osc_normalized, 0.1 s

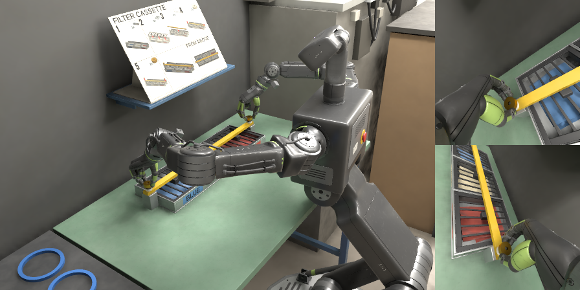R 475 -318 101, 1 1 -100, 74 67 1, 23, tips 15 28 124, 24 65 125, 6 66 125, -10 41 57, -21 41 52. L 547 302 102, 0 1 -100, -100 3 0, 23, tips 16 -29 124, 25 -66 125, 6 -66 125, -10 -41 57, -22 -41 52. Base. Camera -327 1231 915, 47 -74 -48, -86 -51 -5

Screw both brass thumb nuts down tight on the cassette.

[0.000, 0.000, 0.000, 0.000, 0.002, -0.101, 0.84, 0.000, -0.009, 0.003, 0.000, 0.000, 0.000, 0.000, 0.000, 0.000, 0.000, 0.000, 0.000, 0.000, 0.000, 0.000, 0.000, 0.000, 0.000, 0.001, 0.001, -0.109, 0.83, -0.001, 0.009, 0.006, 0.000, -0.012, 0.001, 0.000, 0.000, 0.000, 0.000, 0.000, 0.000, 0.000, 0.000, 0.000, 0.000, 0.000, 0.000]
